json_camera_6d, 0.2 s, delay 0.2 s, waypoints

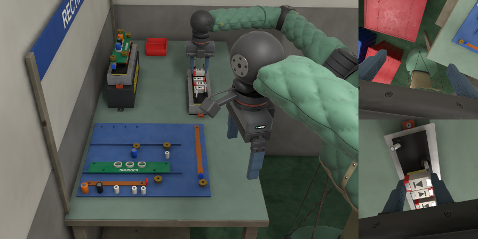R 81 -203 1556, -2 80 61, 100 1 2, 45. L 125 64 755, -1 79 61, -21 -60 78, 110. Base. Camera 876, 2 -79 -61
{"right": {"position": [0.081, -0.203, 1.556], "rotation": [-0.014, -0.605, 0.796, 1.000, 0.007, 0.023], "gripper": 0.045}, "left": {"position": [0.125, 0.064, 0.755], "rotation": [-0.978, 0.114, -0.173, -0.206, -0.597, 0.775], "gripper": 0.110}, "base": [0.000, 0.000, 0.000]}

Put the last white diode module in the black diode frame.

{"right": {"position": [0.081, -0.202, 1.556], "rotation": [-0.012, -0.603, 0.797, 1.000, 0.006, 0.020], "gripper": 0.035}, "left": {"position": [0.125, 0.064, 0.755], "rotation": [-0.978, 0.113, -0.173, -0.206, -0.598, 0.774], "gripper": 0.110}, "base": [0.000, 0.000, 0.000]}
